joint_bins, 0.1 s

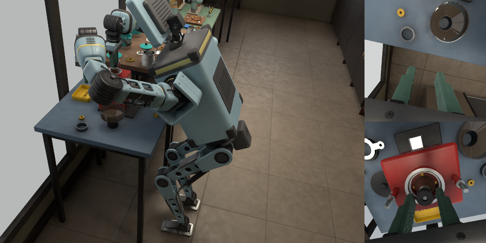R joints 135 13 -76 96 -75 105 -93, 445 -3 1023, 0 1 -100, 0 100 1, 33. L joints 160 51 -101 109 118 -100 148, 445 251 1055, 0 1 -100, -100 0 0, 32. Torso joints 330. Base. Camera -181 1443 1837, 14 -79 -59, -97 -23 9

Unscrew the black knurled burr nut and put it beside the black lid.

133 129 122 128 132 123 172 77 128 128 128 128 128 128 128 74 128 128 128 128
